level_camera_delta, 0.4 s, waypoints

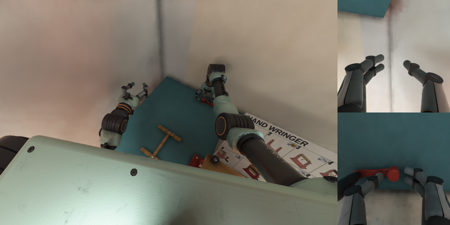R 234 665 474, 0 100 -1, -88 0 48, 46, tips 0 -32 146, 12 31 147, -12 31 147. L -152 464 409, 21 19 96, -97 -7 22, 42, tips 0 30 145, 12 -29 146, -12 -29 147. Base. Camera 692, 0 87 49, 100 0 0

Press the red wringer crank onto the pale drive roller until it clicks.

R500502500500500500498t500502500i500498500m500498500 L500500499500500499501t500501500i500500500m500500500 B500500500
